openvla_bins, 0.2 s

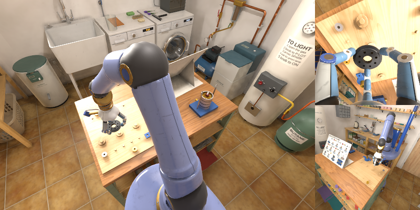R -217 101 760, -1 66 75, 32 -71 62, 65, tips 0 -40 146, 35 20 146, -35 20 147. Base. Head -29 49. Camera 754, 0 -66 -75

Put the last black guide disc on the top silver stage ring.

161 112 131 127 131 130 90 128 128 128 128 128 128 128 128 128 128 128 128 128 128
